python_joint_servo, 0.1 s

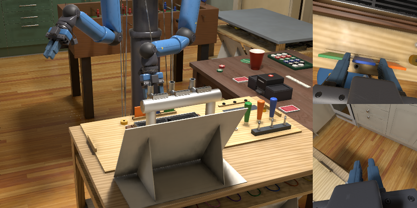R joints 44 -12 139 6 -78 -7, 392 -478 302, 63 -44 -64, -58 -81 0, 16. L joints -44 5 92 -18 -85 56, 441 -39 85, 37 8 -93, 21 -98 0, 58. Torso joints 800. Base. Camera 2126 -322 838, -90 15 -41, 17 99 1
right.servo_j([0.759, -0.204, 2.429, 0.110, -1.357, -0.114])
right.gripper.move(0.016)
left.servo_j([-0.774, 0.093, 1.611, -0.321, -1.489, 0.979])
left.gripper.move(0.058)
torso.move(0.800)
base.move(0.000, 0.000, 0.000)

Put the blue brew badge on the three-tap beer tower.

left.servo_j([-0.774, 0.093, 1.580, -0.321, -1.458, 0.988])
